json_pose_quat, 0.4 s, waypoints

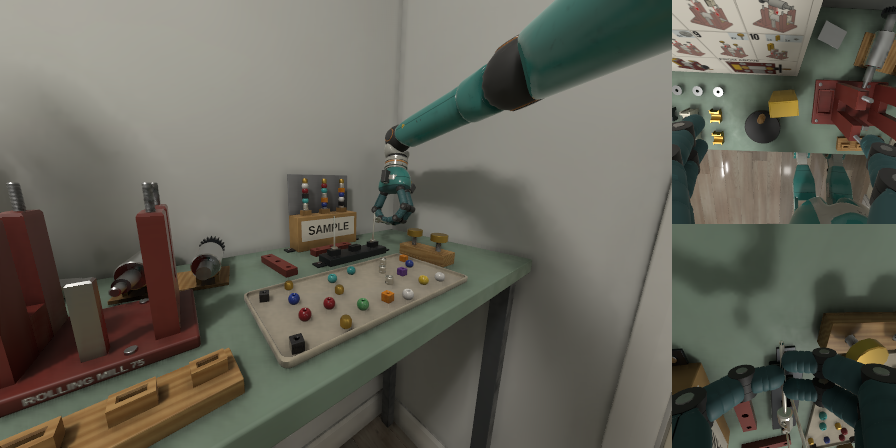R 558 -484 839, -17 28 -94, -98 -8 15, 0, tips 0 -8 129, 12 7 130, -12 7 129. L 509 225 1079, 0 0 -100, 0 -100 0, 126, tips 0 75 145, 12 -74 147, -12 -74 147. Base. Head -34 10. Camera 170 -53 945, 81 -55 -18, -56 -83 0
{"right": {"position": [0.558, -0.484, 0.839], "rotation": [0.045, -0.718, 0.676, 0.160], "gripper": 0.000, "thumb": [0.000, -0.008, 0.129], "index": [0.012, 0.007, 0.130], "middle": [-0.012, 0.007, 0.129]}, "left": {"position": [0.509, 0.225, 1.079], "rotation": [0.000, 1.000, 0.000, 0.000], "gripper": 0.126, "thumb": [0.000, 0.075, 0.145], "index": [0.012, -0.074, 0.147], "middle": [-0.012, -0.074, 0.147]}, "base": [0.000, 0.000, 0.000], "head": [-0.599, 0.183]}

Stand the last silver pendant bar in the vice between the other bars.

{"right": {"position": [0.551, -0.446, 0.908], "rotation": [0.019, -0.732, 0.675, 0.087], "thumb": [0.000, -0.007, 0.128], "index": [0.012, 0.005, 0.130], "middle": [-0.012, 0.005, 0.128]}}
